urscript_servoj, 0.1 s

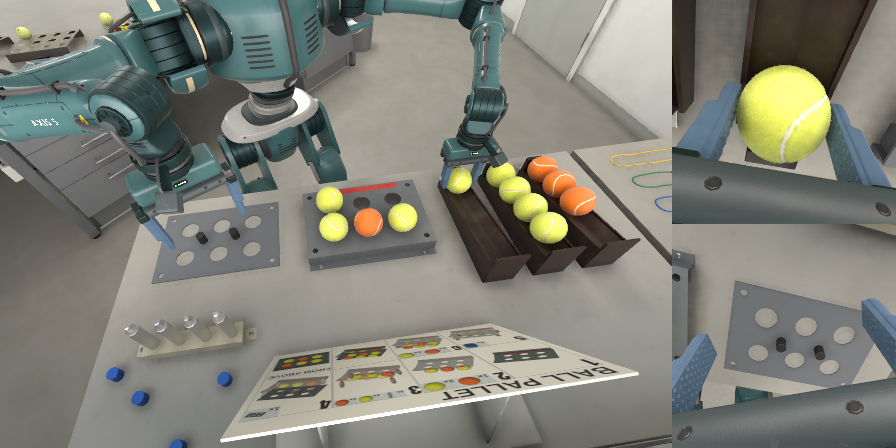R joints 105 69 -94 113 99 -98 44, 399 -318 239, 0 0 -100, 0 -100 0, 110. L joints 82 50 -100 96 83 -75 21, 471 250 47, 0 0 -100, -45 -89 0, 63. Torso joints 397. Base. Camera 791 -307 626, -53 31 -79, 57 82 -6
servoj([1.8350, 1.2121, -1.6324, 1.9800, 1.7306, -1.7041, 0.7765]) # right
rq_move(0) # right
servoj([1.4236, 0.8670, -1.7389, 1.6806, 1.4431, -1.3013, 0.3711]) # left
rq_move(110) # left
set_torso([0.397])
set_base([0.000, 0.000, 0.0000])

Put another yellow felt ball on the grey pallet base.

rq_move(127) # left
set_base([0.000, 0.000, -0.0002])
